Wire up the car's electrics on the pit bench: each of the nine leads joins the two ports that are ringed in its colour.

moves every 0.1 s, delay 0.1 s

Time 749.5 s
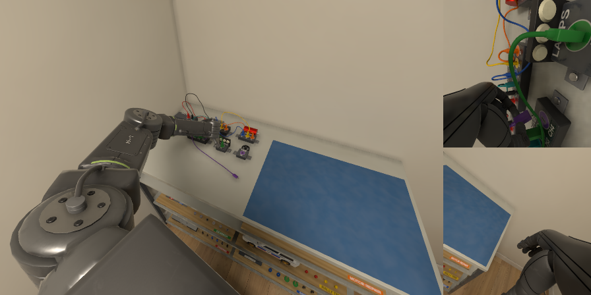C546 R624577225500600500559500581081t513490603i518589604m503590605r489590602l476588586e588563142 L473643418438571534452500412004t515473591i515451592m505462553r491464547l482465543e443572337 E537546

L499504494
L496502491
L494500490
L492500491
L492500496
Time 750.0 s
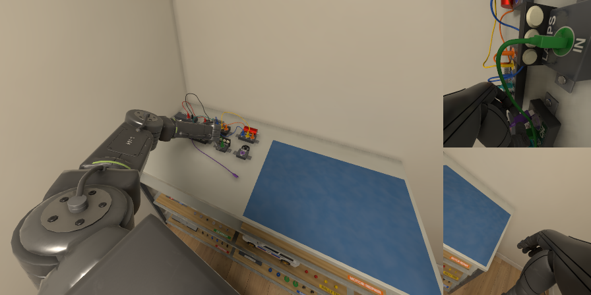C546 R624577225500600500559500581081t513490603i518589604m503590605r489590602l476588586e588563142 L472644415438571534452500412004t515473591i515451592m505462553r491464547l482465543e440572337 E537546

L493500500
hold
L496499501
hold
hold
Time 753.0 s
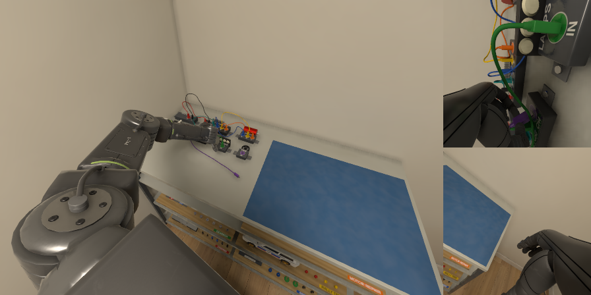C546 R624578226500600500559500581081t513490603i518589604m503590605r489590602l476588586e588563142 L471645415439571536452504412004t514473590i515451592m505463556r492465550l482466545e439573337 E537546

L505499496i501505498m500500499l500500499
L505500496t501495498r500499499
L505500496i501506497m500500498r500499498l500499498
hold
L502500498
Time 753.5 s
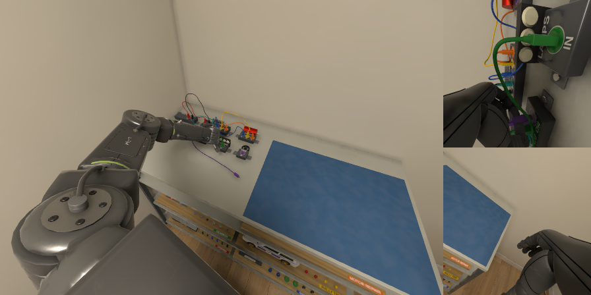C546 R624578226500600500559500581081t513490603i518589604m503590605r489590602l476588586e588563142 L473645414439571536452504412003t514473590i515451592m505463555r492464549l481466544e440573337 E537546

hold
Li501505498
hold
hold
Lt502492496i502509495
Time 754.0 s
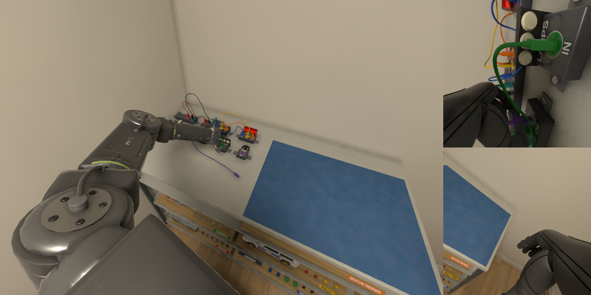C546 R624577226500600500559500581081t513490603i518589604m503590605r489590602l476588586e588563142 L473645414439571536452504412003t514473590i516451592m505463554r492464548l481465544e440573337 E537546

Lt502488494i502512493
Lt502487494i502513492m500499499
Lt502484492i501515490r500500499
Lt503482490i502517488
L499500499t503486493i502514491m500500499r500499499l500500499
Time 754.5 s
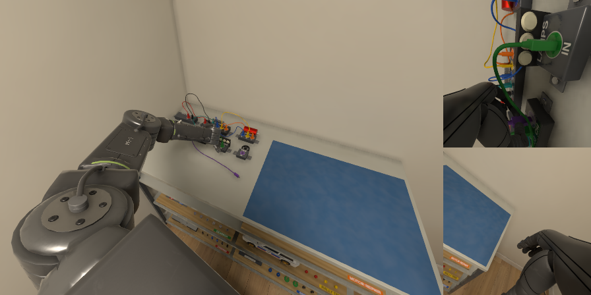C546 R624577225500600500559500581081t513490603i518589604m503590605r489590602l476588586e588563142 L473645414439571536452504412003t514473590i516452592m505462553r492464547l481465543e440573337 E537546

L499502499502500499500t502488494i501512493
L499504499504500499500
L498506499505500498500t503486494i502513492
L497507499505500498500t503484492i500515490
L496508499504500498500t504482491i502517488
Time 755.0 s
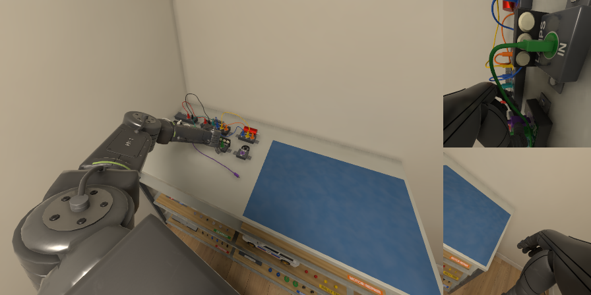C546 R624578226500600500559500581081t513490603i518589604m503590605r489590602l476588586e588563142 L473646414441570540452510413003t512472590i516451592m505462553r492463547l481465543e440574337 E537546

L496509500504500498500t505480488i504520486
L496509500t506478486i505521483
Lt506476484i505523481
hold
hold
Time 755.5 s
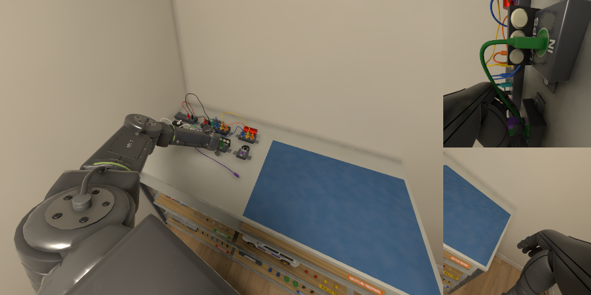C546 R624578226500600500559500581081t513490603i518589604m503590605r489590602l476588586e588563142 L473648414442570542452513413003t511472590i516451593m505462553r492463547l481465543e440575336 E537546

Lt507476484
L498502499
Li505524480
hold
hold
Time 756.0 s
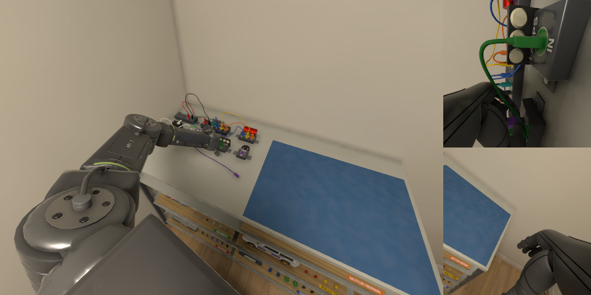C546 R624578226500600500559500581081t513490603i518589604m503590605r489590602l476588586e588563142 L472648414442570542452513413002t511471590i516451593m505462553r492463547l481465543e439575336 E537546

hold
L499502499
L500502500
hold
L500503499
hold
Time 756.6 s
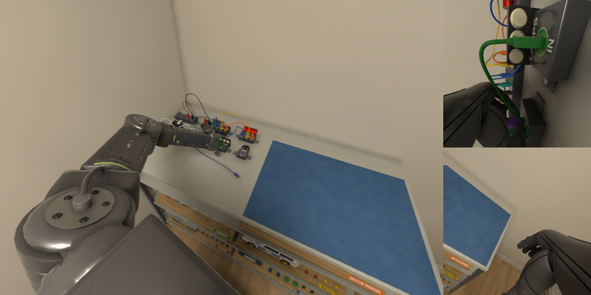C546 R624578226500600500559500581081t513490603i518589604m503590605r489590602l476588586e588563142 L473648414442570542452513413002t511471590i516451593m505462553r492463547l481465543e440576336 E537546

L500504499
hold
hold
Lt508475483i506526478
L499505500t508474482i506526477
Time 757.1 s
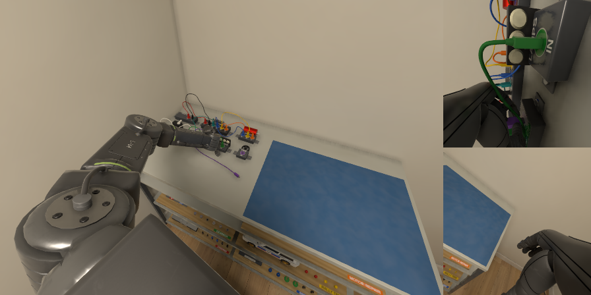C546 R624578226500600500559500581081t513490603i518589604m503590605r489590602l476588586e588563142 L473648414442570542452513413002t510471590i515451593m505462553r492463547l481465543e440576336 E537546

Lt508474481
L499506500
hold
hold
hold
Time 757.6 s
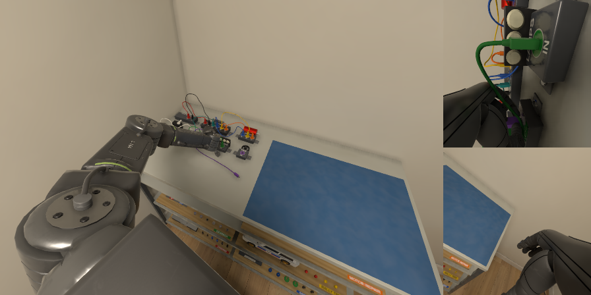C546 R624578226500600500559500581081t513490603i518589604m503590605r489590602l476588586e588563142 L473649414442570542452513413002t509471590i515451593m505462553r492463547l481465543e440576336 E537546

hold
hold
Lt509474481i506527476
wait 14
L499501500
L500499499t508477485i505524481m500500501r500501501l501500501
